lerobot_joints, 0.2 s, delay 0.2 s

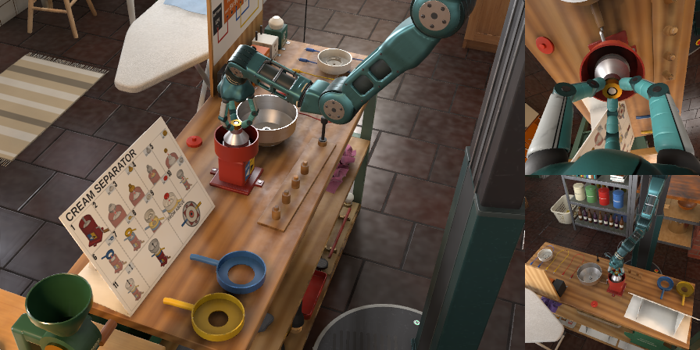R joints 23 27 76 -26 -72 -138, 524 -241 203, 0 0 -100, -43 90 0, 25, tips 0 -21 152, 18 10 152, -19 11 152. Torso joints 844. Base. Camera 309 1237 1290, 7 -76 -65, -99 -11 1
{"j1.pos": 23.2, "j2.pos": 27.1, "j3.pos": 75.7, "j4.pos": -26.4, "j5.pos": -72.4, "j6.pos": -137.6, "grip.pos": 17, "thumb_x.pos": 0.0, "thumb_y.pos": -21.0, "thumb_z.pos": 152.3, "index_x.pos": 17.6, "index_y.pos": 10.2, "index_z.pos": 151.6, "middle_x.pos": -18.8, "middle_y.pos": 10.9, "middle_z.pos": 151.9, "t1.pos": 844.2, "forward.pos": 0.0, "left.pos": 0.0, "turn_left.pos": 0.0}

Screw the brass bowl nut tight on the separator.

{"j1.pos": 20.5, "j2.pos": 39.6, "j3.pos": 52.9, "j4.pos": -40.2, "j5.pos": -95.9, "j6.pos": -86.8, "grip.pos": 6, "thumb_x.pos": 0.0, "thumb_y.pos": 1.0, "thumb_z.pos": 140.3, "index_x.pos": -9.3, "index_y.pos": -4.8, "index_z.pos": 134.6, "middle_x.pos": 9.2, "middle_y.pos": -5.1, "middle_z.pos": 133.9, "t1.pos": 844.2, "forward.pos": -0.1, "left.pos": 0.0, "turn_left.pos": 0.0}
